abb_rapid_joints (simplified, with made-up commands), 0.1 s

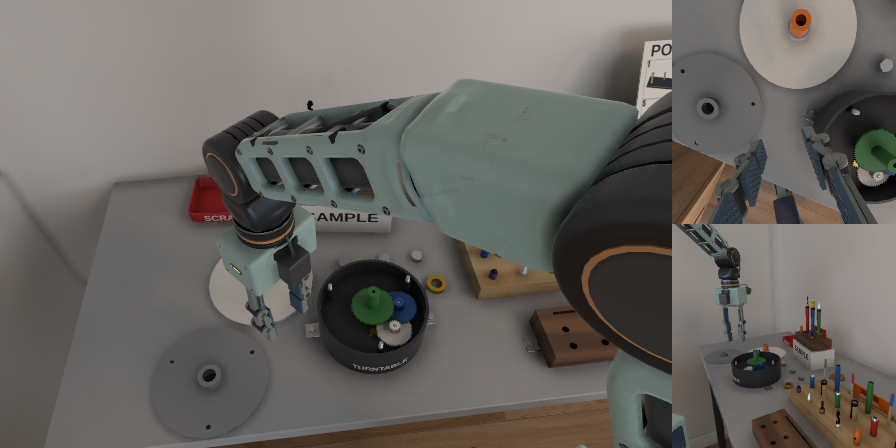R joints -24 17 -23 106 8 59 -3, 475 31 118, 0 0 -100, 0 -100 0, 45. Torso joints 243. Base. Camera 183 225 695, 45 -47 -76, -73 -68 -2
MoveAbsJ [-23.8,17.1,-23.3,106.1,7.6,58.5,-2.9], v10, fine, tool0;
g_MoveTo 44.8;
Set_torso [242.6];
Set_base [0.0,0.0,0.0];

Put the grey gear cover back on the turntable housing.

MoveAbsJ [-26.0,22.2,-21.1,102.6,9.5,56.6,0.8], v400, fine, tool0;
